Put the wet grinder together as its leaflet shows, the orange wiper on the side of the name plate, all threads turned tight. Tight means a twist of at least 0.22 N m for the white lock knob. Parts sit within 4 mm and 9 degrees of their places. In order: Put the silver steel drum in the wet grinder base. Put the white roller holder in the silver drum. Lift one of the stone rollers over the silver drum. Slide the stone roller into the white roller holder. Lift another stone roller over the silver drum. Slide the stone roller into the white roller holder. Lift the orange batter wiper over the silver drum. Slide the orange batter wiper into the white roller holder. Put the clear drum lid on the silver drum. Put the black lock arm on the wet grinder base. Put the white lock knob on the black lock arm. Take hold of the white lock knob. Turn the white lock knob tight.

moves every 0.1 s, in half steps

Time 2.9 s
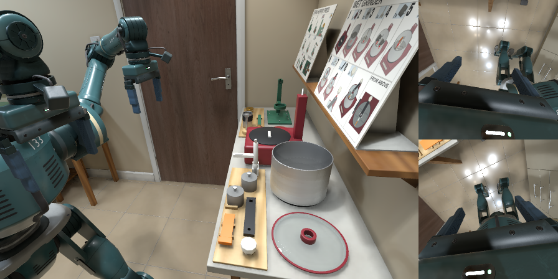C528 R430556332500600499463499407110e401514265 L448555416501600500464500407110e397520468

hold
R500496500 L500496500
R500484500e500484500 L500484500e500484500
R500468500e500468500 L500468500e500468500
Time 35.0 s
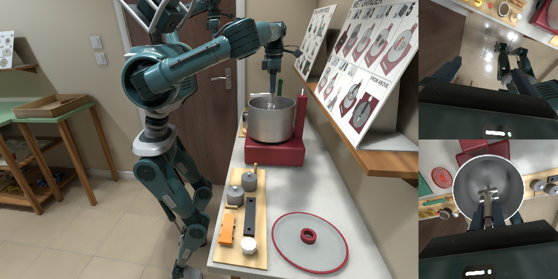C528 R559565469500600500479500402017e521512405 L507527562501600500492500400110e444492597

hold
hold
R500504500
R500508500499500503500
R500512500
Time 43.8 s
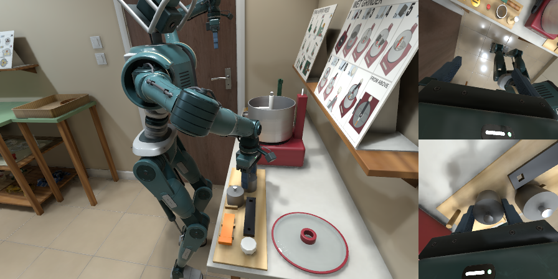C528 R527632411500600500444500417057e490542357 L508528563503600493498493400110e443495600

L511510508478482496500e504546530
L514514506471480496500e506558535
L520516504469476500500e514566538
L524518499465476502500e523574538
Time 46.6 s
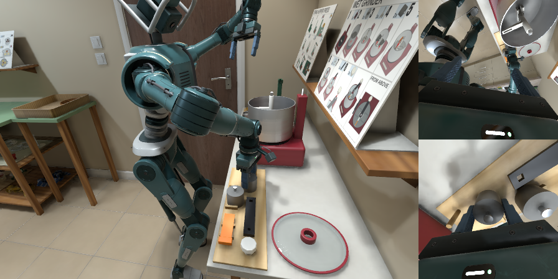C528 R527632411500600500444500417057e490541357 L532533494476588460565484426110e520514580

hold
hold
R500478500
R500452500
R504422503504502498500
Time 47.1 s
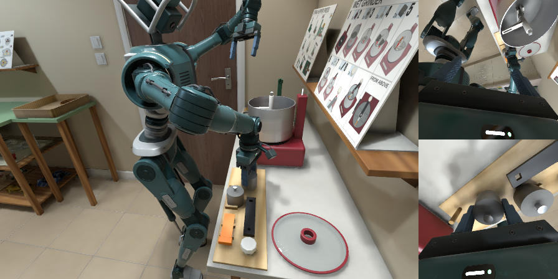C528 R527628411500600500444500417057e489540356 L532533494476588460565484426110e520514580

R506402508509502496500 L499500498500498500497
R513394527521500485500 L504504480501496502500
R522394543535500476500 L508510458504494503493
R525398550543500469500 L513518433506492504500
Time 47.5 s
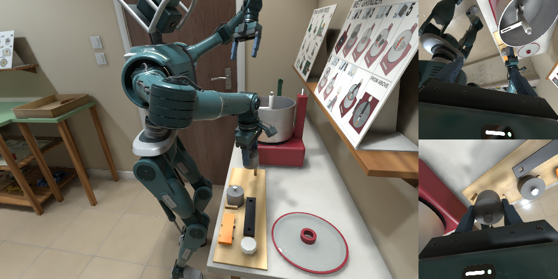C528 R530606416510598515445519419057e478535351 L533534490476588460567486427100e522513577

R529400553548502467500 L517522413506488504494
R528398555550502466500 L519524401507486505500e532482417
R528396555550500466500 L521526395507486505493e527482408
R527396554548500467500 L522526393507484505500
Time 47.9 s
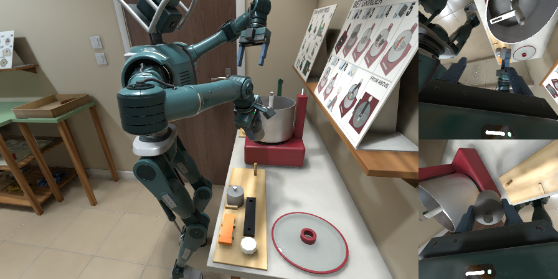C528 R535585428533581548454558433057e466535347 L537539470475590463574492433087e529510559

R528396551548502467500 L523526394507484505495
R525402546545502469500 L521524404504486504500
R520414539539500471500 L517520418504488503500
R515434530529500478500 L513514437504490503500
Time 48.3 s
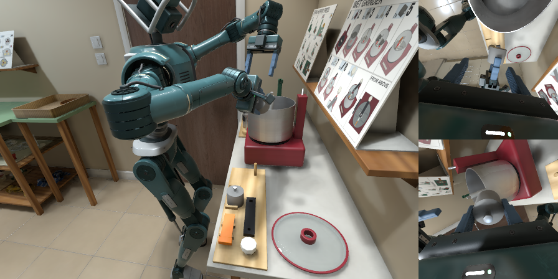C528 R540565438548553570470585457057e461536346 L542544449475590465580499441082e532510538

R511456521521500485500 L510510457503494501500
R504478512 L504506478500496500500
R500492504 L501502493500498500497
hold
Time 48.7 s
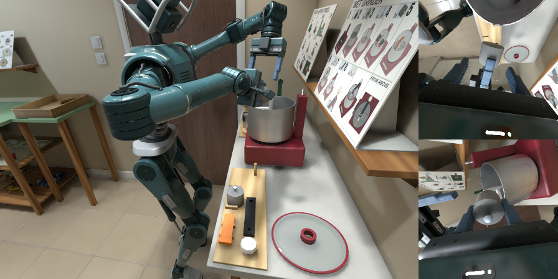C528 R542559441552543574475590465057e461537346 L543545443476591465582500443079e532511532

R500498500502500499500
hold
hold
hold
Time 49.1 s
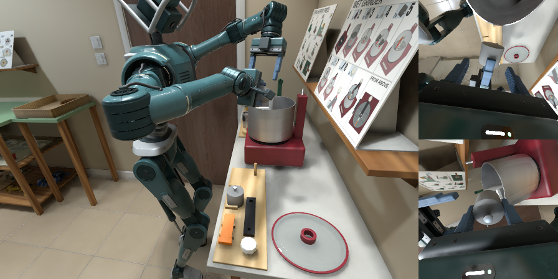C528 R542559441552542574476591465057e461537346 L543545443476591465582500443079e532511532

L496514491497500499500
L492532479497502499500
L487544475
L487546478
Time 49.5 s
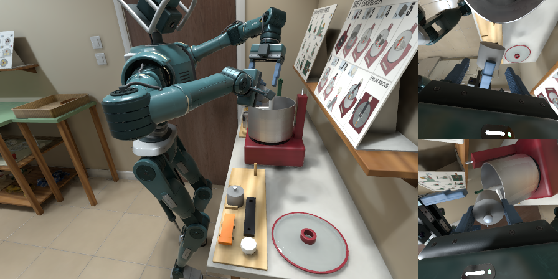C528 R542559441552542574476591465057e461537346 L542551440476590464582500443079e533513530

L490538485
L492528488
L495516494
Le499498503
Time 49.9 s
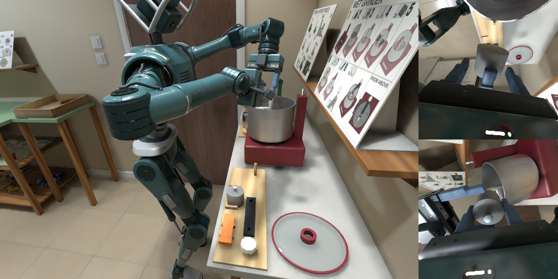C528 R542559441552542574476591465057e461537346 L540557437476590464582500443079e534516528

hold
L500498500498500501460
L500500500500500500460
L500500500500500500460
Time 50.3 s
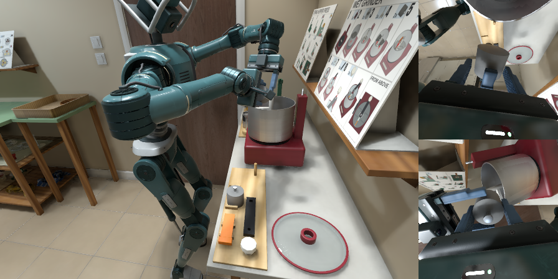C528 R542559441552542574476591465057e461537346 L540557437475590464582499443069e534516529

L500500500500500500460
L498498501500500500460
L498498501500500500490
L498500501500500500490
L498500501500500500490
hold
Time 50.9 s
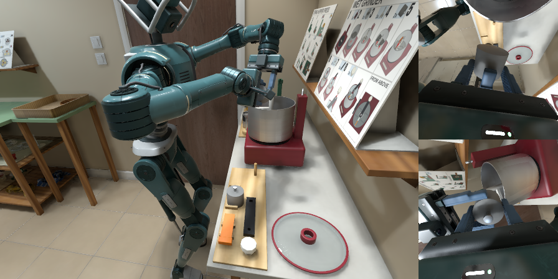C528 R541559441551542575476591465057e461536346 L540557437476590464582499443057e534516529

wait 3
R500500500500502500517
hold
L500498500
hold
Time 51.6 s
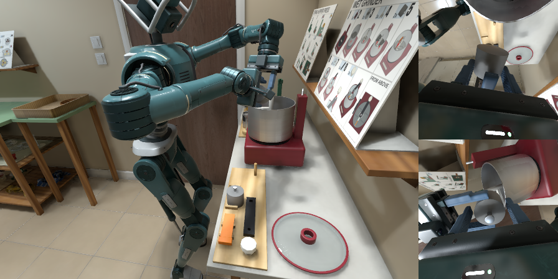C528 R542559441552542574476591466074e461536346 L540558437476590464582499443057e534516529

hold
hold
R493496490
R482486473
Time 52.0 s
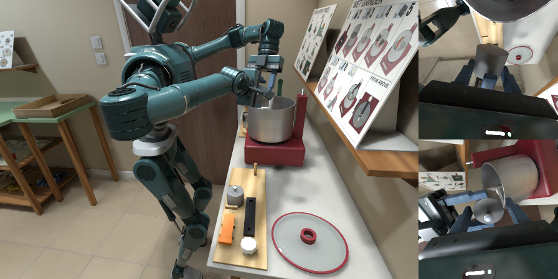C528 R541558439552542574475591466074e460537346 L540558437476590464582499443057e534516529

R468482454496500502500
R458488438492500506500
R455520433482498513500 L501498502500490500500
R458568434469498522500 L506500504503474501500
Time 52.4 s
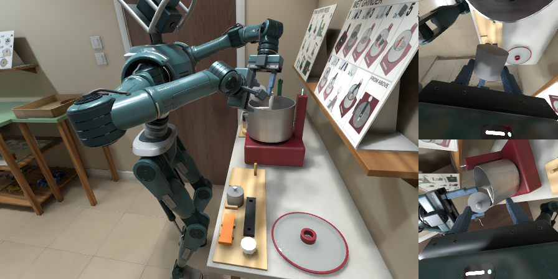C528 R532560427549553570470585457074e445539346 L540558437477590463585500447057e534515529

R463602436457500531503 L512502510507452501500
R464614437452500533500 L516502514510434502500
R463616436452500533500 L517502516511420504500e479446517
R461614437454500532500 L518504518513414503500
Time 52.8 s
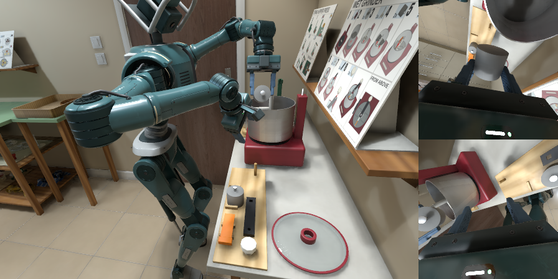C528 R524584413533582546453557432077e443539346 L543559440495593463600504496057e531508533

R460612435452498533500 L519504520513412503500
R460610435452498533500 L518504522513410504500
R464602437455500531500 L519504524513410504500
R467592443458500528500e548504498 L518504522513410503500
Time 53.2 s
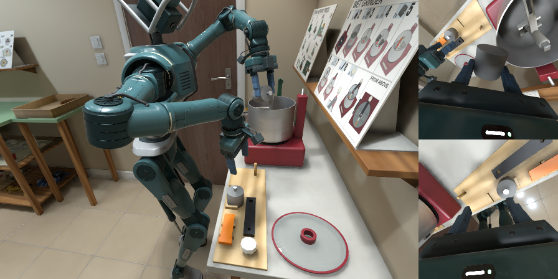C528 R517606399511598516444519419077e450540346 L547560445513596474581504558057e525496531

R472574454465500524500e546502502 L516502523513410503500e478470479
R478552466475500517500e535502503 L514502524510410506500e463464458
R487530479485500510500 L514504524506410508500e460466455
R494512492 L513500522504410507500
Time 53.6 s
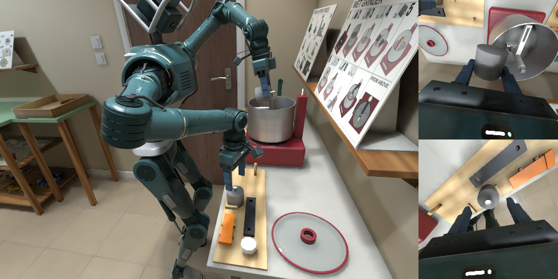C528 R513616393500600500443500418077e458540346 L551562449520598492527502596057e517488523

L511502521498410510500
L513502521496410511500
L513502521495410512500
L512502519495412512500
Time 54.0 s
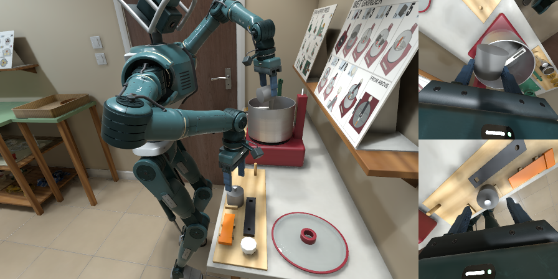C528 R513617393500600500443500418077e458540346 L553562454513599500461505592057e515487519

L512502519494412510500e506508499
L512502519494410510500e511510504
L511502517494414510500e517516512
L510500515496420509500e514512511
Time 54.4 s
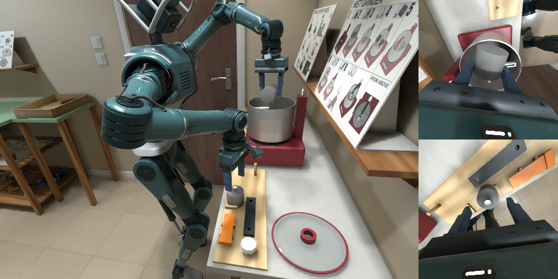C528 R513617393500600500443500418077e458540346 L556563458505600502414503550057e517490519

L508500512496434509500e507506505
L507500510496452506500
L504500504497472504500
L501498502498488501500
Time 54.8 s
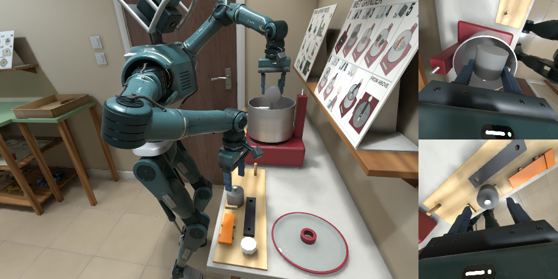C528 R513617393500600500443500418077e458540346 L557564459500600500402500521057e518490520

hold
L500496500500500500500
hold
hold
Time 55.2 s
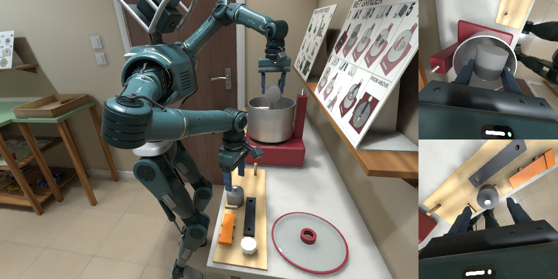C528 R513617393500600500443500418077e458540346 L557564459500600500402500520057e518490520

L500524500
L502552499497498499500
L500580500e524532499
L498592501e531544500
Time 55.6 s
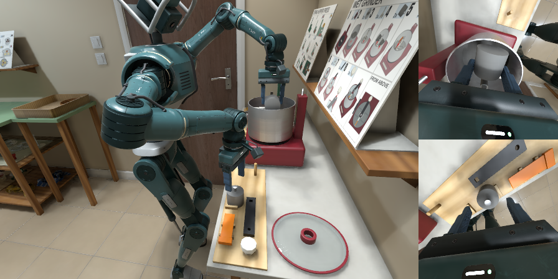C528 R513617393500600500443500418077e458540346 L557577459500600499402500519057e521494520

L498588501e528544497
L500576500
L498556501
L497538504
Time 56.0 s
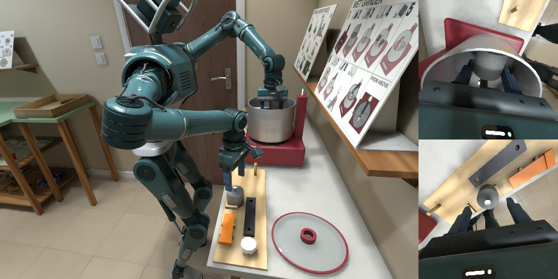C528 R513617393500600500443500418077e458541346 L557592459500600499402500519057e526502518

L499516503
L501504502
hold
L500496500
hold
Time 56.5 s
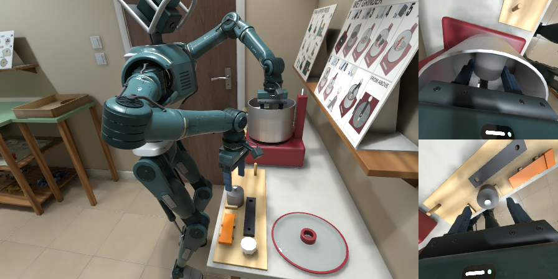C528 R513617393500600500443500418077e458541346 L558594460500600499402500519057e526504518

hold
L500496500
L500494500
hold
hold
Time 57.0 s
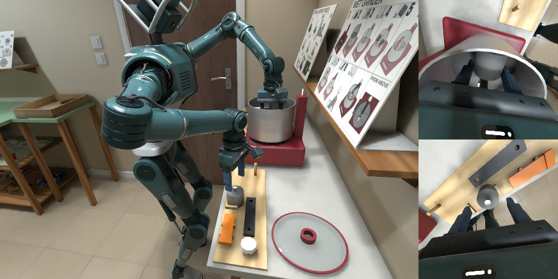C528 R513617393500600500443500418077e458541346 L558593460500600499402500519057e526503518

hold
L500500500
L500504500
L499508498
L497510499e507510505
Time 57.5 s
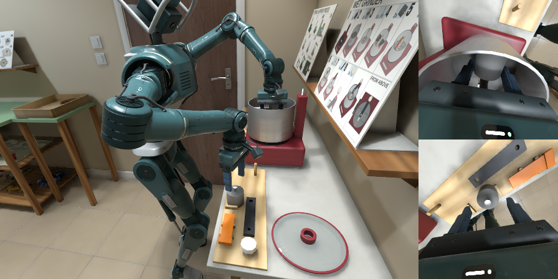C528 R513616393500600500443500418077e458541346 L558595459500600499402500519057e526504518

L498510501e508512507
R500500500 L498510501e507510505
L500510500e506510504
L500510500e505508502
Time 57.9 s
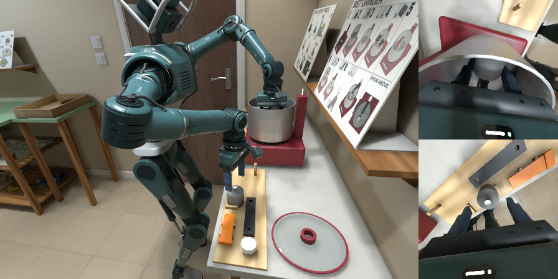C528 R513616393500600500443500418077e458540346 L557597460500600499402500519057e528506519

L500510500500502500500e503506501
L500508500e502504499
L497508499e502506499
L497508499
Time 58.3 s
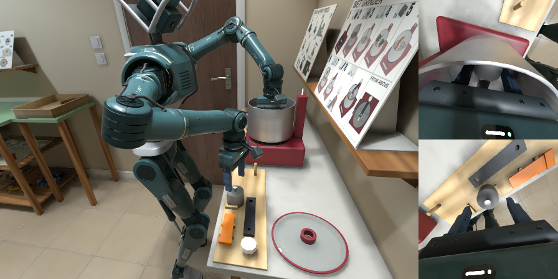C528 R513617393500600500443500418077e458540346 L557600460500600499402500520057e529508519

L498506501500502500500
L500502500
hold
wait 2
R500504500 L500502500499500498512
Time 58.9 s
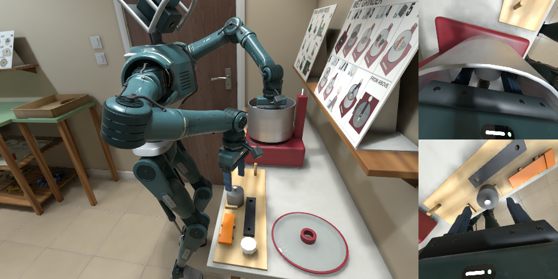C528 R513616393500600500443500418077e458540346 L557600460500600500402500521057e529509518

R500522500
R501542502 L500498500
R501556502 L500480500
R500558500500498500500 L500458500
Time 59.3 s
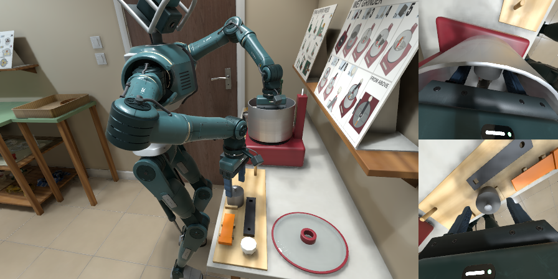C528 R513624393500600500443500418077e461542346 L557599460501600499402501521069e528507519

R498548501 L502434499
R498534501500500500460 L502418499
R499518498500500500460 L503408501
R500506500500500500460 L500408500
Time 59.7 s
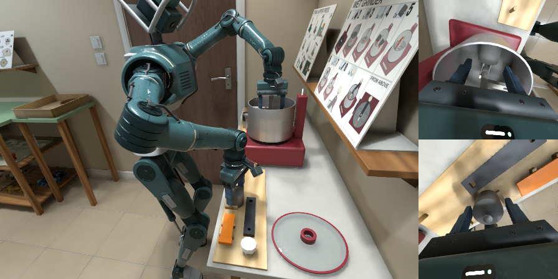C528 R513632393500600500444500417071e464544347 L557585460501600499402502521069e525500522

R500500500500500500460 L500412500
R499500498500500500460 L500420500
R499500498500500500490 L502440499501500502500
R499500498500500500490 L502460499
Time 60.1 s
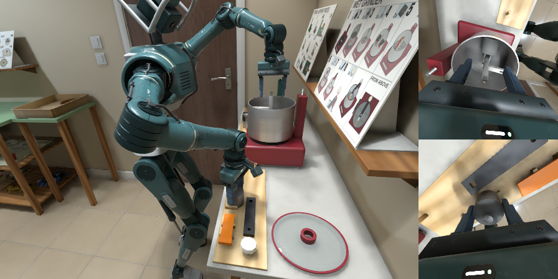C528 R513632393500600500444500417057e464544347 L557565460501600499402501521069e522494524

R499500498500500500490 L499480498
hold
L500500500
hold
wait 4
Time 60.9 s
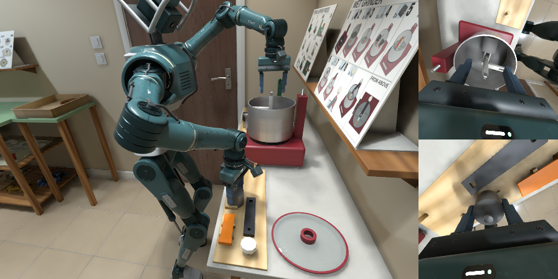C528 R513632393500600500444500417057e464544347 L557563460501600499402501521069e521493524

L500504500
hold
hold
hold
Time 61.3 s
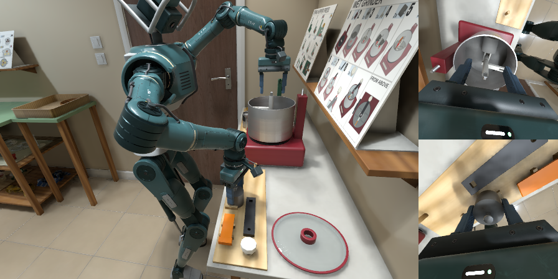C528 R513632393500600500444500417057e464544347 L557563460501600499402501521069e521493524

R500474500 L502476499
R500446500 L502450499500502500500
R506416508505502497500 L496442497501520497500
R513396521510502493500 L493452495502542495500
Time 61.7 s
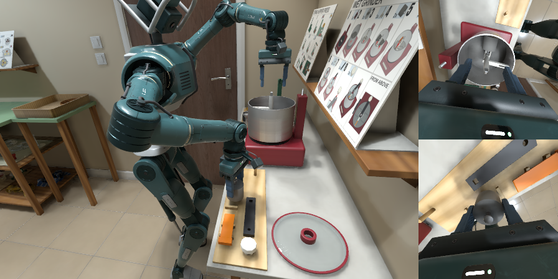C528 R513622394501600502444502417057e460542346 L557555459501600500404501527069e520491524

R529392544523500484500 L494470492503564492500
R543398568537500475500 L493486490504578491500
R550402582546500470500 L490496489506586490500
R552404586546500468500 L489496488506588490500
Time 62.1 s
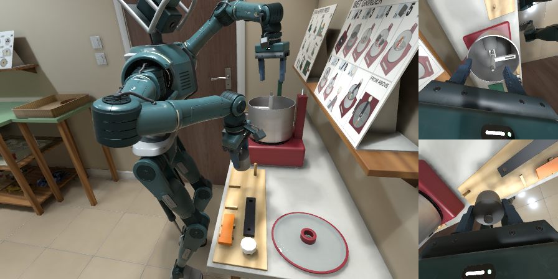C528 R521600407516595525446530421057e454539346 L556551457508600500432505573069e520491525

R555402587548500467500 L490494485506588490500
R554400585548500467500 L491494487505588488500
R552398586548502467500 L491496487505588488500
R551398584548502467500 L488496486504588491500e505502513
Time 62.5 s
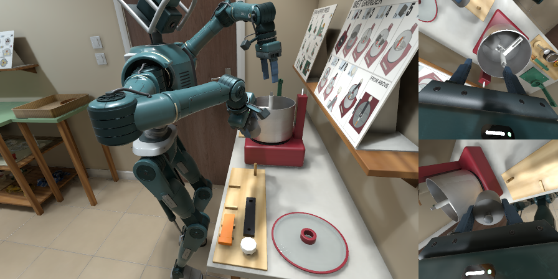C528 R532580425537575555457566438057e454538346 L553550454516599497491505600069e521492527

R549404579545500469500 L489494483503588492500
R543414568541500470500e528490502 L489494483500588491503e507506510
R531434552531500478500 L489494483494588492500e518522531
R522452534521502485500 L487492484490588494504
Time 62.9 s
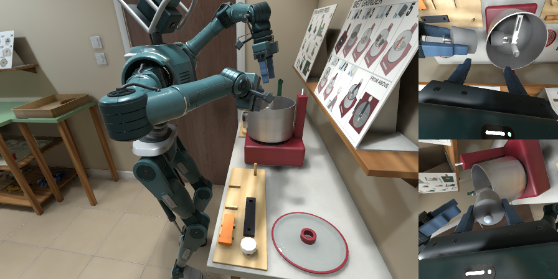C528 R540562439549548573473588460057e460537346 L551548451517597485554503584072e523494531

R512476519512502492500 L487494484489586496500
R504490507505500497500 L487494482489586496500
R500498500 L485492483487588497500
L485492483487588497504
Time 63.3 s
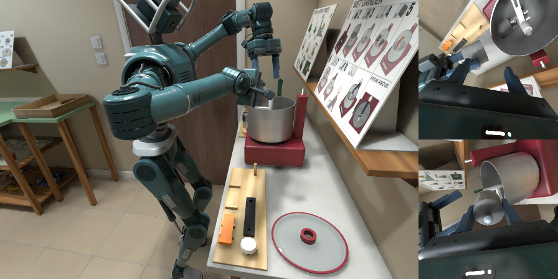C528 R541559442551542575476591465057e461536346 L548547447506595470594505534073e529503536

L484492486487588497500
L484494486487588497500
L485494488487582497500
L486494489490572498500
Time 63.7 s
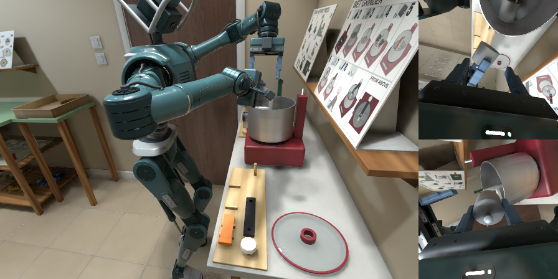C528 R541559441551543575475590465057e461536346 L545545444486592464596503471077e533512534

L490494494492556497500
L493496495495538498503
L496500497497520499500
L497500499
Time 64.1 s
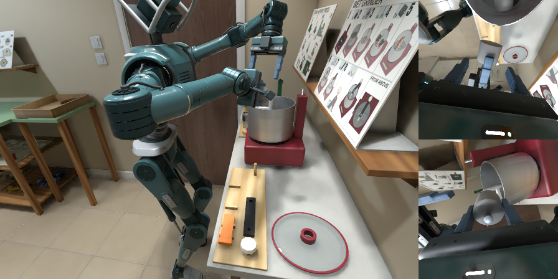C528 R541559441551543575475590465057e461536346 L544544443476591466583500444080e534515530

hold
hold
hold
hold
L494518492498500501500
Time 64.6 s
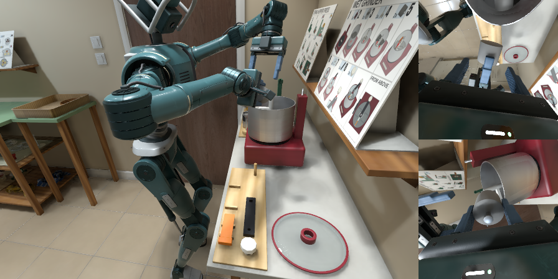C528 R541559441551543575475590465057e461536346 L544544443476591466582500443080e534515530

L488538486
L486550480498500501500e505518497
L486548480
L487542484498500501500
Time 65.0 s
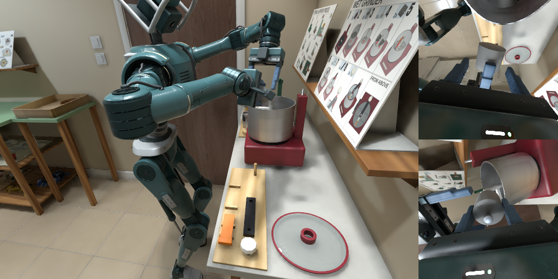C528 R541559441551543575475590465057e461536346 L541554440476590465582500443080e535519530

L491530487
L496516493
hold
hold
